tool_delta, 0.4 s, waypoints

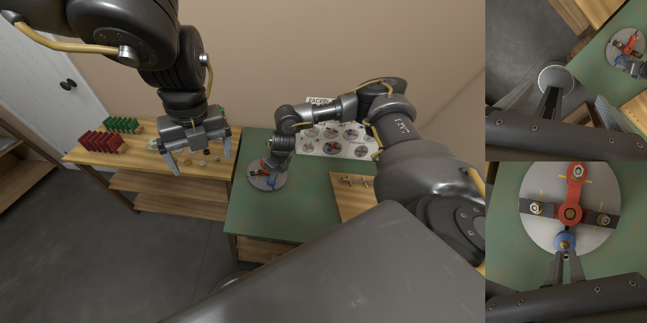R 140 586 421, 0 100 -1, 81 0 59, 12. L -93 282 246, 0 100 0, 92 0 40, 110. Base. Camera 671, 0 76 65, 100 0 0

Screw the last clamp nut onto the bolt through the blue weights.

R501500505500500500488 L500501500 B500500500
